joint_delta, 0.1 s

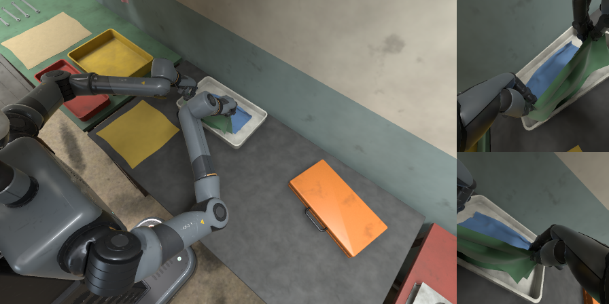R joints 46 17 -47 87 12 -81 57, 656 6 127, 6 -1 -100, 100 1 6, 0, tips 14 54 121, 25 63 126, 6 70 122, -14 43 56. L joints 46 54 -52 103 46 -73 56, 625 187 106, -16 0 -99, -99 -2 16, 0, tips 9 -53 120, 24 -52 125, 6 -71 122, -14 -43 56. Torso joints 659. Base. Camera 194 -430 977, 36 32 -88, 67 -74 0

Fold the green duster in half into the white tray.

R499502507524510469494500t507522488i498480493m500495498r500500500 L495513508526504488507500t511476487i498522490m500501500r500500500 B500500500
